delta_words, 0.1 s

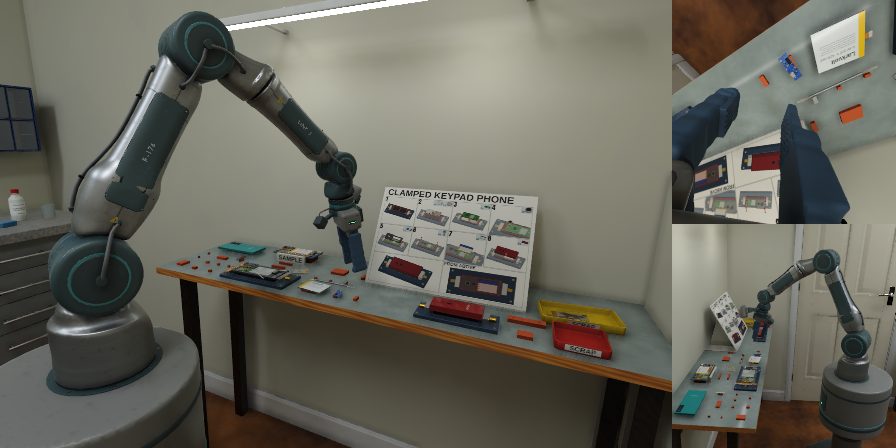R 41 301 944, 16 97 17, -32 -11 94, 52. Base. Camera 405, 0 22 98, 100 -1 0

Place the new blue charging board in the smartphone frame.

R away 1 tipaway 0 B500522500
